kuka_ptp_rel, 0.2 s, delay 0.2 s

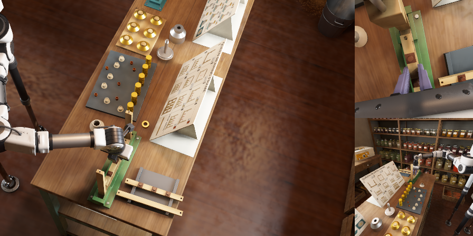R joints 64 93 -98 95 -79 77 -61, 755 -126 868, 0 16 -99, 100 -1 0, 19. Torso joints 639. Base. Camera 1015 -739 2404, -6 49 -87, 94 32 12

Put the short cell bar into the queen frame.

PTP_REL {A1 -0.14, A2 -0.51, A3 -0.54, A4 -0.18, A5 -0.51, A6 -0.49, A7 -0.05}
GRIP(9.6)
